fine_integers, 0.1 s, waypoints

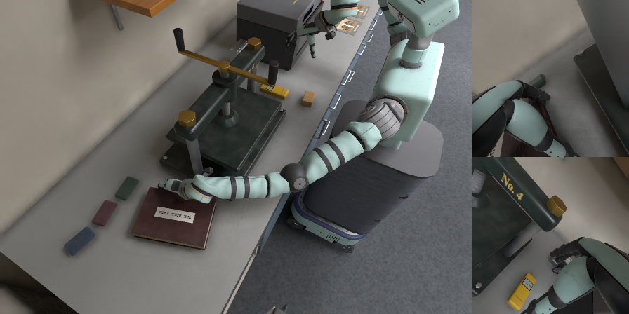R 398 80 303, 0 0 -100, 100 0 0, 81, tips 13 -10 103, 18 89 104, 3 90 105. L 582 652 24, 23 -14 -96, -94 -28 -19, 81, tips 13 10 103, 18 -89 104, 5 -90 105. Camera 173 946 894, 28 -49 -82, -87 -49 0
39751,7958,30309,-22190,-22221,49,8060,1258,-1032,10330,1784,8896,10429,337,8961,10529,58155,65249,2424,-24490,18685,-4170,8060,1278,1036,10331,1781,-8904,10426,478,-9007,10514

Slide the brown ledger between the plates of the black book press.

39729,7967,30301,-22190,-22224,30,8060,1258,-1031,10331,1785,8896,10429,337,8960,10529,56643,67890,2424,-25237,17270,-4027,8060,1268,1034,10331,1784,-8903,10426,345,-8953,10525
